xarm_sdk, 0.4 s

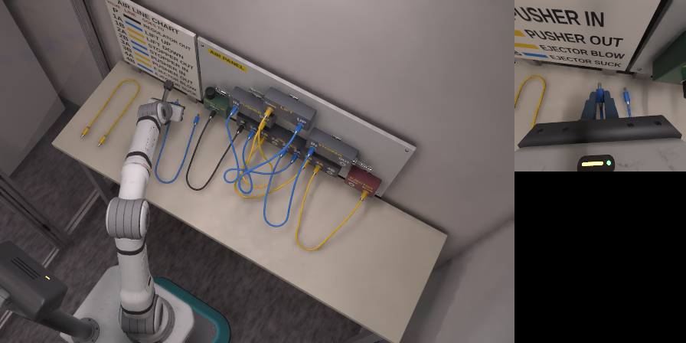R 660 296 949, 59 16 -79, 26 -97 0, 13. Base. Camera 12 -357 2536, 35 17 -92, 53 -85 4
arm.set_servo_cartesian([660.0, 296.1, 948.9, 179.7, -37.9, 15.4])
arm.set_gripper_position(100)
base.move(0.0, 0.0, 0.0)

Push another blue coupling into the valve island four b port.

arm.set_servo_cartesian([644.9, 286.6, 1062.3, 179.9, -46.8, 13.8])
arm.set_gripper_position(3)
base.move(0.2, 0.0, 0.0)
